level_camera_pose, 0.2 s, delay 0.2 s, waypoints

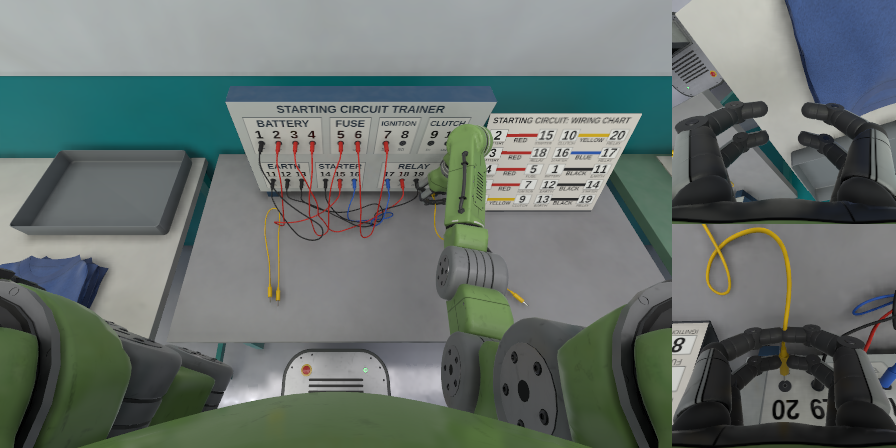R 298 693 486, 0 100 10, -100 0 0, 0, tips 18 -6 128, 18 4 128, -18 10 131, -18 -11 131. L -642 615 148, 3 100 7, -90 0 45, 33, tips 18 25 131, 18 -24 131, -18 -24 131, -18 24 131. Base. Head 0 60. Camera 1592, 0 87 50, 100 0 0
R574673372500600510400500500000t500500500i500500500m500500500r500500500 L340654287503600507410500545033t500500500i500500500m500500500r500500500 B500500500 E500500

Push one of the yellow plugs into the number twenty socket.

R574673373t501515490i500478483m500470476r500530477 B500501500 E503498
